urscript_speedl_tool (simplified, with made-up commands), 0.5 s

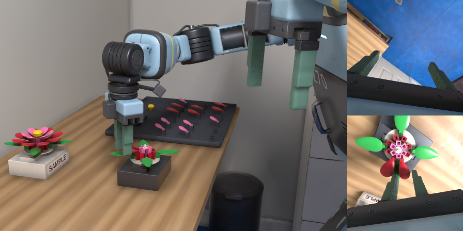R -110 378 925, -1 100 -1, 51 -1 -86, 30. L 139 139 561, -1 100 0, 27 0 -96, 110. Base. Camera 470, 1 31 95, 100 -2 0

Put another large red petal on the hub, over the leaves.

right: speedl(in_tool([0.000, 0.000, -0.022, 0.00, 0.00, 0.00]), a=5)
right: rq_move(185)
left: speedl(in_tool([0.000, 0.000, 0.000, 0.00, 0.00, 0.00]), a=5)
left: rq_move(0)
set_base([0.000, 0.000, 0.000])
